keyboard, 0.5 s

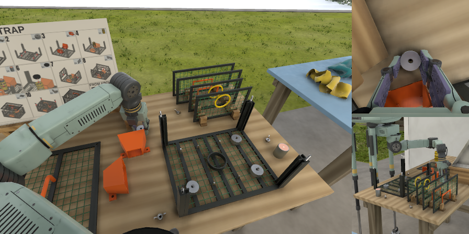R -149 526 477, 2 98 20, 100 0 -8, 38. Base. Head -24 44. Camera 549, 0 69 72, 100 0 0

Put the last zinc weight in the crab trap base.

> d16 r4 s8 x14
